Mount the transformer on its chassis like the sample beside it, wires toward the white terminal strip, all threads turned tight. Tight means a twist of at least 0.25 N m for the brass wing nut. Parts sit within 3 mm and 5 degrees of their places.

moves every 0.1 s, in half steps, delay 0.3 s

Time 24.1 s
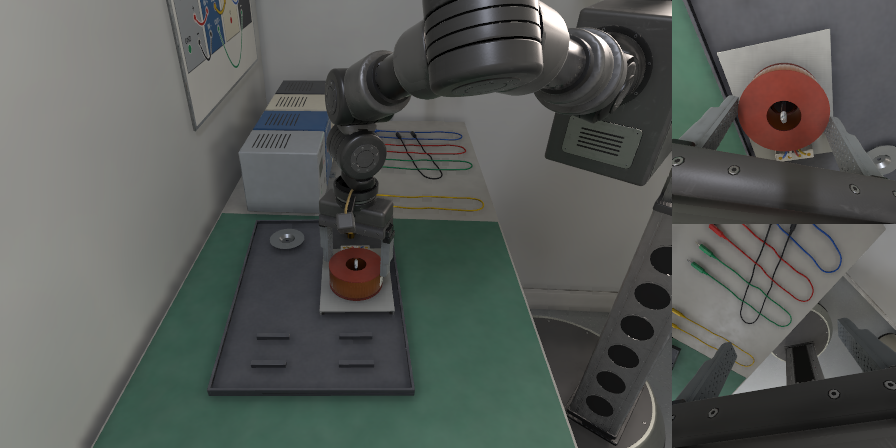C534 R572580541500600500569500572110e636484546 L507631405500600499409500543101e534528362

L499484502
L494468508
L468464534e483494520
L442474560500502500476e453514540
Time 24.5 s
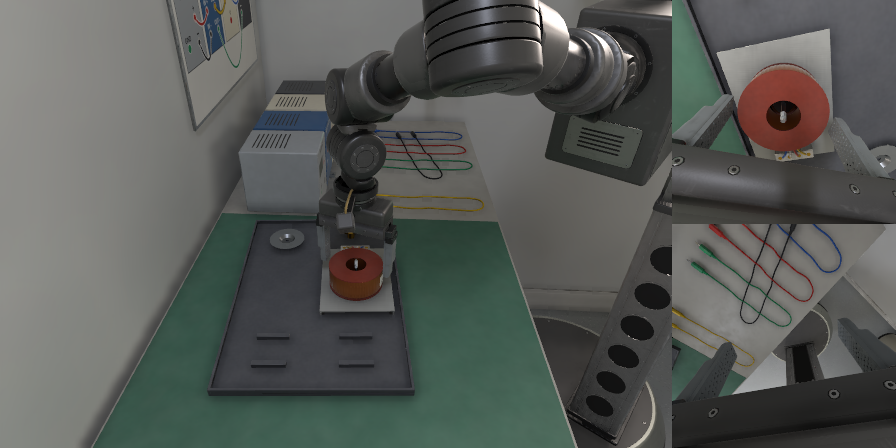C534 R572580541500600500569500572110e636484546 L507631405500600499409500543104e534528362

L428488575e438516559
L426498577e439498578
L425500580e444478595
L421498587501502502500
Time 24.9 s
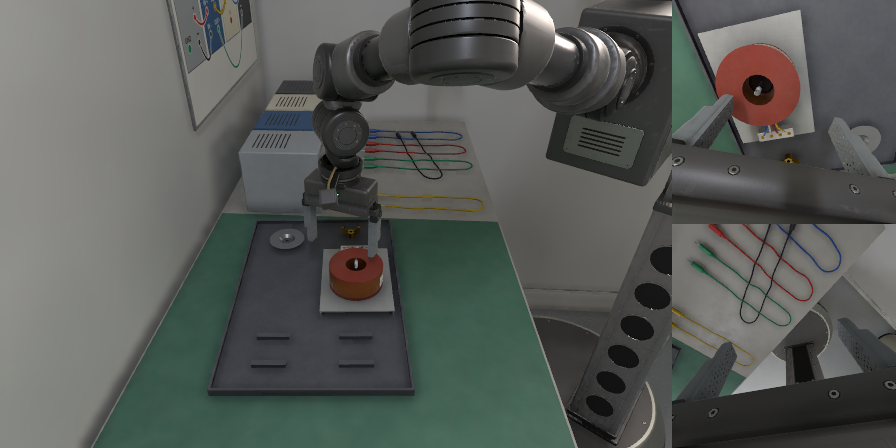C534 R572579541500600500569500572110e636484546 L499625413500600500410500543100e530528366

L420506590501504502500
L425524586502504501500
L442536565
L466540535
